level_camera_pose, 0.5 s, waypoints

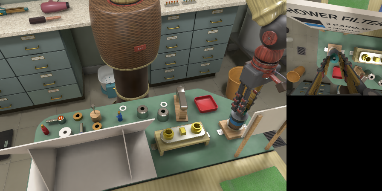R 323 547 462, 0 100 0, -92 0 -39, 31. Base. Camera 682, -2 72 69, 100 3 0
R581637365500600500408500461031 B500500500

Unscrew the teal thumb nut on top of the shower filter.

R581636365500600500408500462042
